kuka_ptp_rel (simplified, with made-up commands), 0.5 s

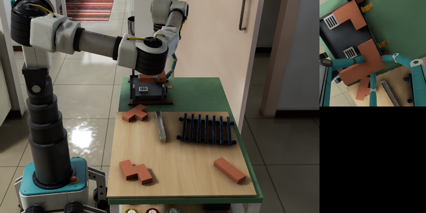R joints 83 23 -79 94 -100 97 -49, 495 20 122, 0 0 -100, 49 -87 0, 41, tips 0 -26 198, 26 14 199, -21 13 198. Torso joints 311. Camera 264 -1342 840, 14 83 -53, 99 -16 2

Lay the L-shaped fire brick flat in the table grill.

PTP_REL {A1 -1.21, A2 0.26, A3 -0.66, A4 0.63, A5 -1.82, A6 -1.82, A7 0.77}
GRIP(26.1)
